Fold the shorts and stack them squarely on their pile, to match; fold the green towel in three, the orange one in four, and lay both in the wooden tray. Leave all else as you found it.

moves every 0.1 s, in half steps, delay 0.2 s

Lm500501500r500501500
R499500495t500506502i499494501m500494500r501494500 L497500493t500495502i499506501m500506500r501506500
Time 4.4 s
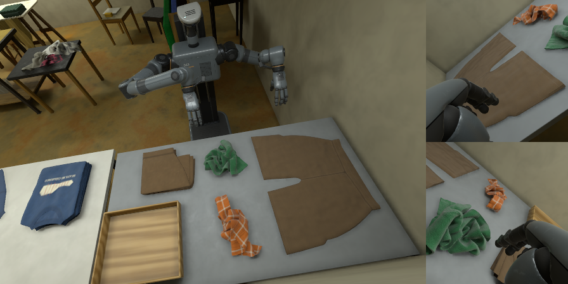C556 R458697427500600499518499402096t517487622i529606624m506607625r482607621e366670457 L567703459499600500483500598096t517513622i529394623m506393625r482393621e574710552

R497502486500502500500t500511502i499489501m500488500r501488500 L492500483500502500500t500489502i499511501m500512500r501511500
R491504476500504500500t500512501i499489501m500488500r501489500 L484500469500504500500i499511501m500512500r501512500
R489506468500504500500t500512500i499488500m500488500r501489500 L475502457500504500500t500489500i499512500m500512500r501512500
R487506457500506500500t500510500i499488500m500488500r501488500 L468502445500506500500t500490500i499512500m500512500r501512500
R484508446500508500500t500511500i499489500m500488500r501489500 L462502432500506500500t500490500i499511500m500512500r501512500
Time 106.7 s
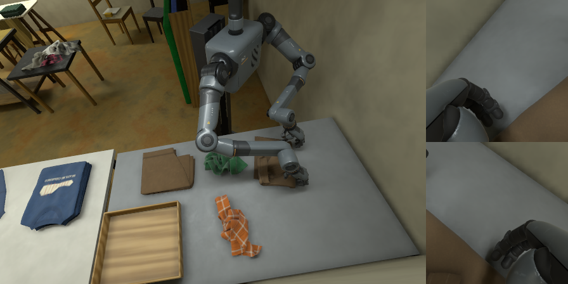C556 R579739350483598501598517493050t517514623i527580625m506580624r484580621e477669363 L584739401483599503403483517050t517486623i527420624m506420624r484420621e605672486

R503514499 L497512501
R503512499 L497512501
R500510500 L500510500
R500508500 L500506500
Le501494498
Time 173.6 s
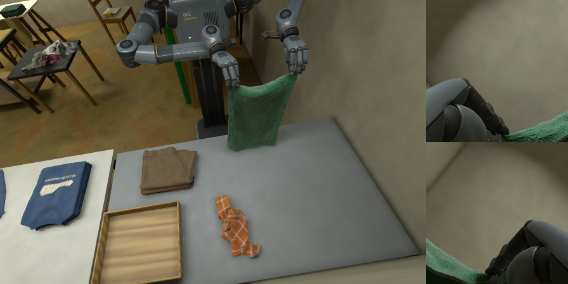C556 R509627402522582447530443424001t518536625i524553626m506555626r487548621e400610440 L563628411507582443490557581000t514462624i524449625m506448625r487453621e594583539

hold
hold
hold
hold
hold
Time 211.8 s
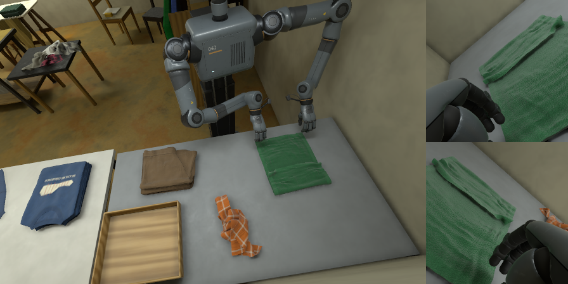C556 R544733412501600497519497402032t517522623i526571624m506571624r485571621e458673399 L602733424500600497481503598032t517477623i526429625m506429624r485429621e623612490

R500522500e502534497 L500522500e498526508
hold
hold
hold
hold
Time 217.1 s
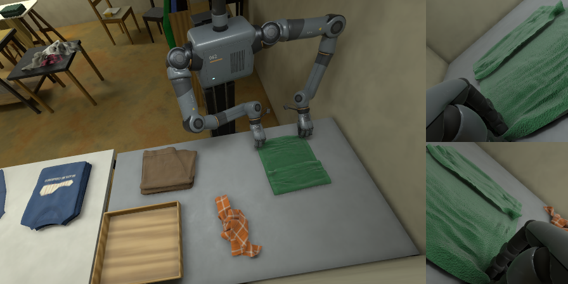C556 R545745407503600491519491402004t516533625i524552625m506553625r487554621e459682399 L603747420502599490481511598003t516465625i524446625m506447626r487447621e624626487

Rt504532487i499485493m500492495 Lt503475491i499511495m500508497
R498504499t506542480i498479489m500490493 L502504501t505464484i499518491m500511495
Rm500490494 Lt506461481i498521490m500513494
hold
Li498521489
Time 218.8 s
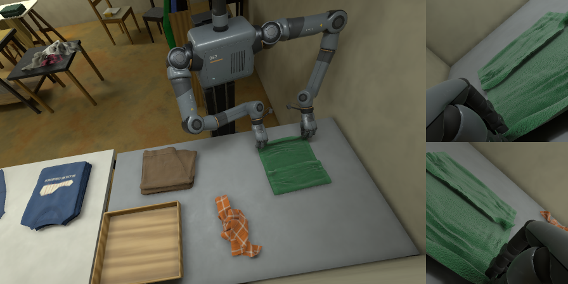C556 R546739401502600492519492402000t516535624i524551625m506553625r487547621e458679396 L604740415502600491480509598000t517463624i524447625m506447626r487452621e624622488

R506478475502500501500 L504476474
R504478474503500499500 L506476475502500501500
R505478473504500500500 L504476474503500502500
R505478473 L505476473504500500500
R506476471504500500500 L506478471504500500500
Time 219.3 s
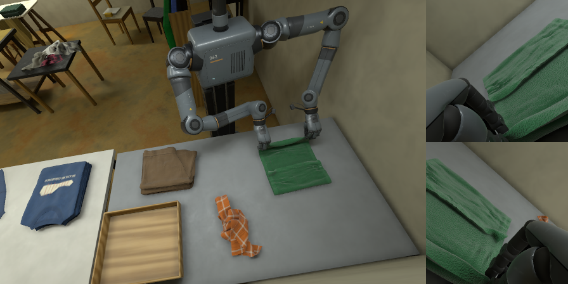C556 R548732394501600494519493402000t516535624i524551625m506553625r487547621e457676392 L606733407501600494480507598000t517463624i524447625m506447626r487452621e624619488

R506476471504500500500 L506476471504500500500
R506476471504500500500e498482485 L504476470504500500500e500484481
R504476470504500500500 L504476470504500500500e499484478
R505478468504500500500 L505478468504500500500e499486478
R505480468503500502500 L504480470
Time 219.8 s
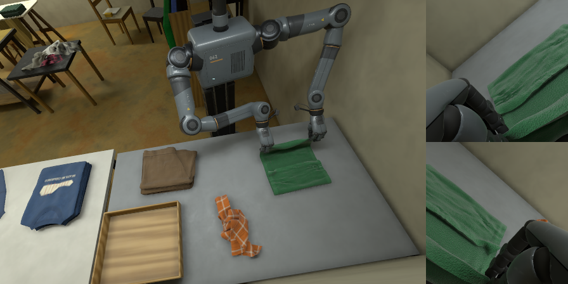C556 R549726387500600497519497402000t516535624i524551625m506553625r487547621e456672389 L607727401501600498480502598000t517463624i524447625m506447626r487452621e623615485

R505482468503500502500 L505480468503500502500
R507482469504500500500 L507482469504500500500
R507484469504500500500i498478490 L505484468504500500500
R505488468504500500500 L504488470504500500500e499500478
R503492469i498478489m500488494 L505490468504500500500e500504481
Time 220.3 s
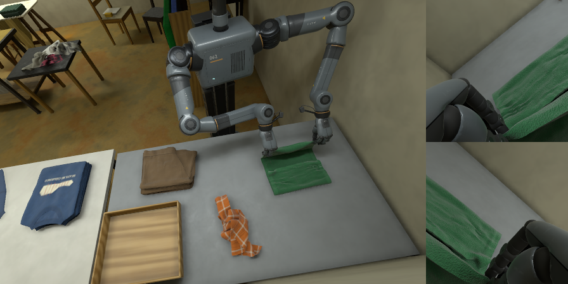C556 R551720378499600502519502402000t516535624i524551625m506553625r487547621e456669386 L609721391500600502481498598000t517463624i524447625m506447626r487452621e623612479

R504496470504500500500t506541480i498479489m500487494 L504496470504500500500e500502474
R506500471504500500500 L505498468504500500500e498498468
R506504471504500500500 L505504468504500500500
R504510470506500501500 L507510469504500500500
R505512468506500501500 L507512469506500501500e496508465
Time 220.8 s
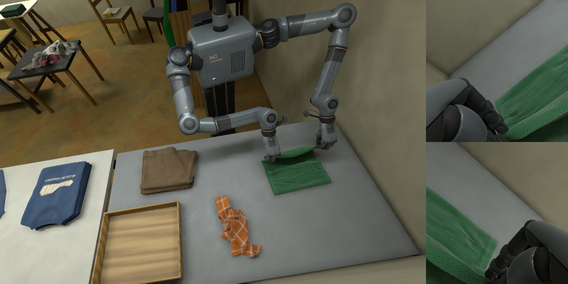C556 R553718370499600506519506402000t516535625i524550625m506552625r487547621e457666384 L611719383499600506481494598000t517463624i524447625m506447626r487452621e623612472

R507518469506500501500 L504516470506500501500
R506520471504500500500 L504520470506500501500
R506522471504500500500e508492498 L505520468504500500500
R506522471506500501500 L504522470504500500500
R506524471506500501500 L506524471506500501500
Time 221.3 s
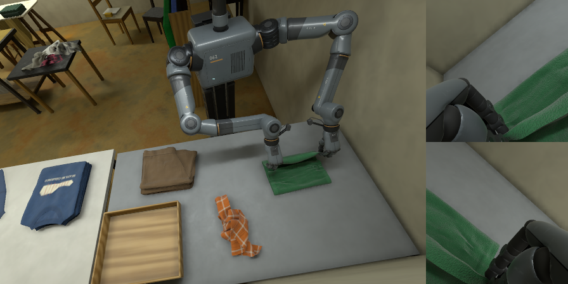C556 R554721362497599511519511402000t516535625i524550625m506552625r487547621e459666384 L612723376498599511481489598000t516463624i524447625m506447626r487452621e621614461

R505524473504500500500 L506522471506500501500e487516459
R505522473504500500500 L505522473504500500500e487516464
R504520474505500499500 L504522474504500500500e488520467
R502522473504500500500 L505520473504500500500e487520468
R504522474504500500500 L506522475504500500500e485520467
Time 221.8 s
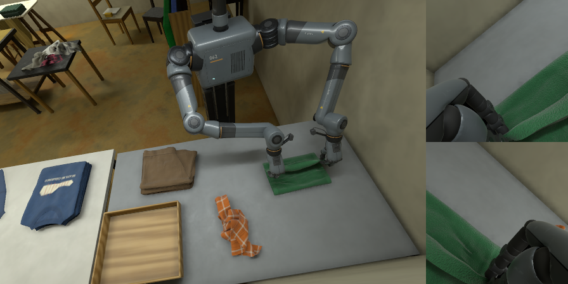C556 R556728354496599517519517403000t516535625i524550625m506552625r487547621e463664384 L614730367496598517481483597000t516463624i524447625m506447625r487452621e618617449

R506522475504500500500 L504522474504500500500e482522463
R505522473504500500500 L504522474507500500500e484526469
R504524474506500501500 L506526475507500500500
R504524479 L506524478504500500500
R504520482503500499500 L504518482502500501500
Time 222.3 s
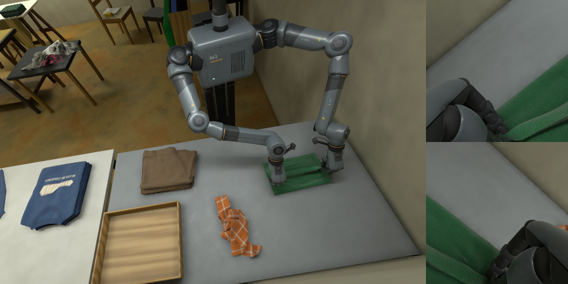C556 R557735347496598521519522404000t516534625i524550625m506552625r487547621e468664386 L615736360496597522481478596000t516463624i524447625m506447625r487452621e614623440

R501516487503500499500 L501516487503500499500
R502510489 L502512489503500499500
R501506494502500501500 L501506494
hold
L500500500
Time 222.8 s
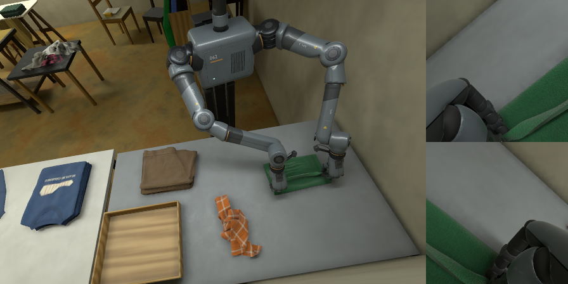C556 R558740342495597525518525405000t516534625i524550625m506551625r487547621e473664388 L616741355495597525482474595000t516463624i524447625m506447626r487452621e609629434

hold
hold
hold
hold
R499498497498500499500 L501498498
R500496496 L500494496
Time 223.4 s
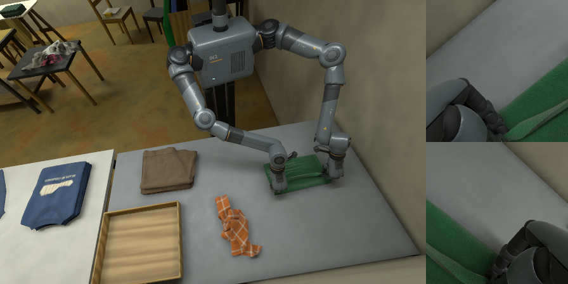C556 R558740342495597525518526405000t516534625i524550625m506551625r487547621e474664388 L616741355495597525481474595000t516463624i524447625m506447626r487452621e609629434

R500496496497500501500 L500494493497500501500
R501494494496500500500 L501494491496500500500
R502496489494500499500 L504494490494500499500
R501496487494500499500 L503494488494500499500
R501498487492500498500 L504496486492500498500
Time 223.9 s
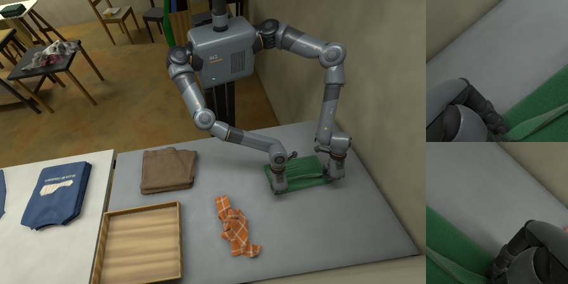C556 R558739341495597523518524405000t516534625i524550625m506551625r487547621e474664388 L616740353495597524481476595000t516463624i524447625m506447626r487452621e609629434

R503500488492500498500 L502500485492500498500
R502502489492498498500 L503502488491500499500
R502502489494498499500 L502504489493500500500
R501504491496500500500 L502504492494498499500
R503502495496500500500
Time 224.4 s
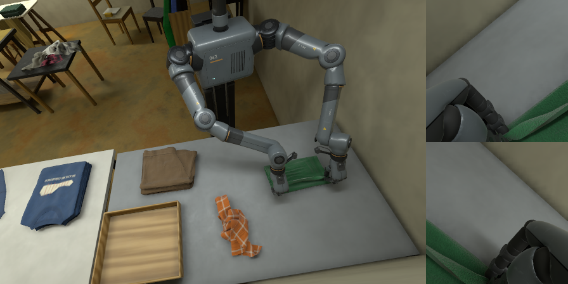C556 R559739337497599516519516403000t516535625i524550625m506552625r487547621e474664388 L617740349497599516481484597000t516463624i524447625m506447626r487452621e609630434

R499502497
L498500499
hold
hold
hold
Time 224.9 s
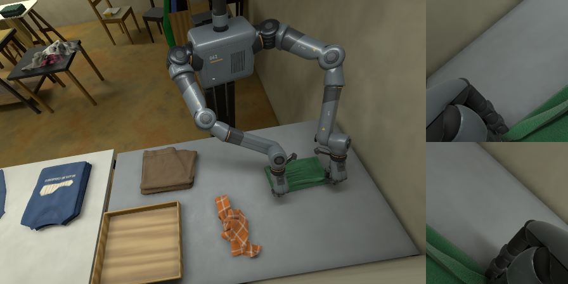C556 R559740335497599513519514403000t516535625i524550625m506552625r487547621e475664388 L617741348497599514480486597000t516463624i524447625m506447626r487452621e609632435

R500500500498500499500t506540480i498478489 L500498500498502499500t505463481i498521490m500513493
Rt504527489i499489495m500497497r499507501 L500498500496502500500t503475489i499511495m500504496r499493501
R499498502496500500500t501503497i501510501m500512500r498517501 Lt501500498i501491500m500488500r498483501
Rt500483500i502521501m500524501r497528502 L502500501497500501500t500519500i502478500m500481500r498474501
R500500500t501478500i502525499m500519500r498519500 L503500499497500498500t501524500m500484499r498481500
R501500498498500499500m500515499r499509499 L500500500497500498500i502483499m500486499r499491499
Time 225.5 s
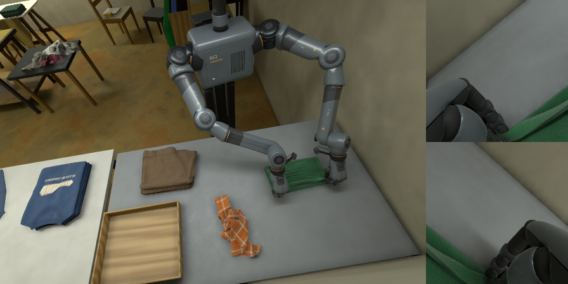C556 R559739335498599512519512403002t516536624i524553625m506556625r487555622e474664388 L617741348497599512481488597001t516462623i524445625m506443625r487445622e610632436

R502500501496500500500t500493499i501508499m500506499r500505498 L500498500496500500500t500508500i501493500r499494499
R499500502496500500500 Lm500496500
R499500502497500498500 L500500500497500501500
Rr500501500 L500500500497500498500t500499500i500501500
R500500500497500501500m500499500 L502500501497500498500
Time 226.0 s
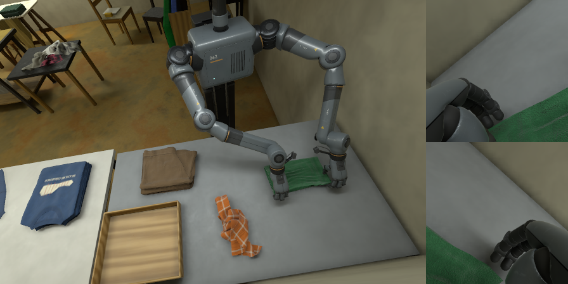C556 R560740335498600509519509402045t517516623i526577625m506578625r485576621e474665388 L618740348498600509481491598045t517484624i526422625m506423624r485423621e611634438

R500498500496500500500 L500500500496500500500
L499500502
R500500500497502501500 L499498502497500501500
L500500500498500499500
R500500500498500499500 L500500500
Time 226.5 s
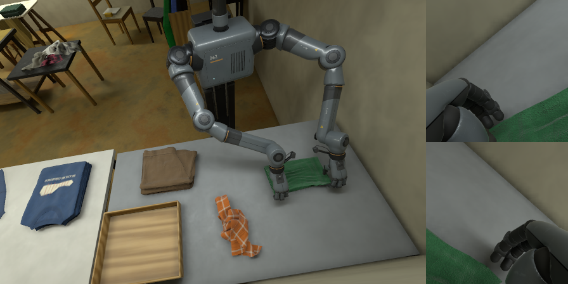C556 R559739335499600506519506402045t517516623i526577625m506577625r485577621e473665388 L618740348499600506481494598044t517484624i526423625m506423624r485422621e613636441

hold
hold
hold
hold
R499488502t500505500i500495500m500495500r500495500 L499490502t500495500i500505500m500505500r500505500
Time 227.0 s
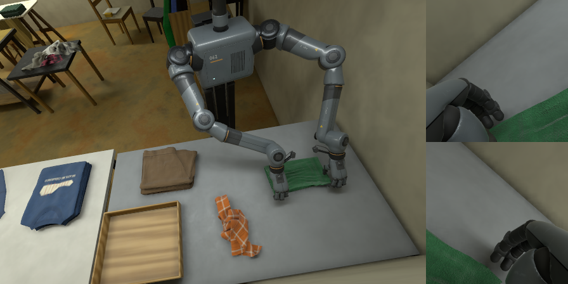C556 R559739335499600505519505402045t517516623i526577625m506577625r485577621e473665388 L617740348499600505481495598044t517484624i526423625m506423624r485422621e613636441

R499476502 L497478501
R497462501t500501500i500499500m500499500e484482483 L495462501497500501500t500499500i500501500m500500501r500505500
R493454500t501507499i500497499m500498499 L492454502t500493499i500504499m500501500r501506500
R489450503500498500500t500501500i500499500m500499500 L490452501t500499500i500501500r500501500
R485454502t500503500i500498500 L485456502t500496499i500504499m500502499r500504500
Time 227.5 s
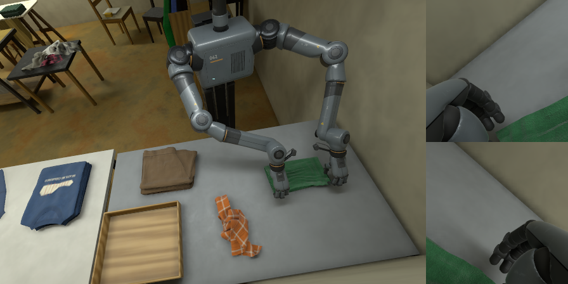C556 R559733335499600504519504402037t517520623i526574625m506573625r485573621e470664386 L617734348499600504481496598037t517480624i526427625m506426625r485428621e614633443

R481458500t500510498i499494499m500496499 L480460502498500499500t500502500i500499500m500501500r500498500
R477464500499498502500t500499500i500500501m500500501 L478462501i500499500
R474468500i500502501m500501501 L476464502e504472505
R469468500m500502500 L473466502
R464468497500498500500 L469468500
